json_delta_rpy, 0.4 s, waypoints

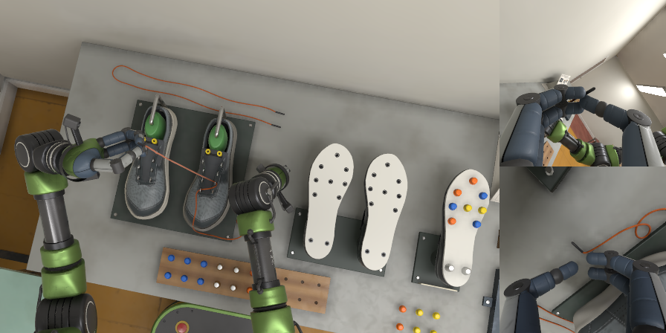R 629 -59 32, -2 9 -100, -77 64 7, 11, tips 0 -15 130, 12 13 131, -12 14 131. L 614 161 474, 34 -93 12, -61 -12 78, 0, tips 0 5 128, 12 -5 130, -12 -5 129. Base. Camera 489 -66 1452, 13 4 -99, 19 -98 -1

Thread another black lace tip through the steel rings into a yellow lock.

{"right": {"position": {"x": 0.2, "y": -0.3, "z": 9.0}, "rotation": {"roll": -0.1, "pitch": -0.3, "yaw": 0.3}, "grip": 0.06, "thumb": {"thumb_x": 0.0, "thumb_y": 3.0, "thumb_z": 0.0}, "index": {"index_x": 0.0, "index_y": -4.0, "index_z": 0.0}, "middle": {"middle_x": 0.0, "middle_y": -4.0, "middle_z": 0.0}}, "left": {"position": {"x": 0.1, "y": 0.3, "z": -0.1}, "rotation": {"roll": 0.0, "pitch": 0.1, "yaw": 0.0}, "thumb": {"thumb_x": 0.0, "thumb_y": -1.0, "thumb_z": -0.8}, "index": {"index_x": 0.0, "index_y": 1.7, "index_z": -1.6}, "middle": {"middle_x": 0.0, "middle_y": 1.2, "middle_z": -0.6}}}
